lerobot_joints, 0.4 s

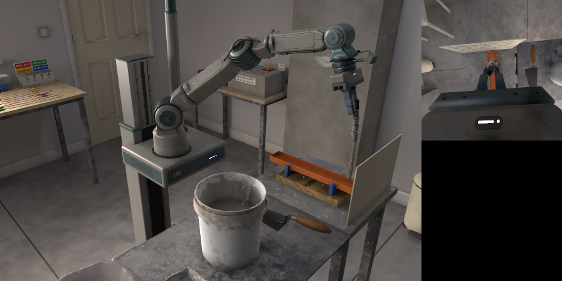R joints -46 49 -68 51 -134 -82 0, 703 214 1175, 32 0 -95, -1 -100 -1, 12. Torso joints 509. Base. Camera 1146 -819 1567, -65 63 -42, 70 71 -2
{"j1.pos": -46.4, "j2.pos": 49.4, "j3.pos": -67.9, "j4.pos": 51.2, "j5.pos": -133.8, "j6.pos": -81.8, "j7.pos": 0.0, "grip.pos": 11, "t1.pos": 509.2, "forward.pos": 0.0, "left.pos": 0.0, "turn_left.pos": 0.0}

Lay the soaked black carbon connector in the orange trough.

{"j1.pos": -47.1, "j2.pos": 49.9, "j3.pos": -67.8, "j4.pos": 52.6, "j5.pos": -133.8, "j6.pos": -80.9, "j7.pos": -0.2, "grip.pos": 0, "t1.pos": 509.2, "forward.pos": 0.0, "left.pos": 0.0, "turn_left.pos": 0.0}
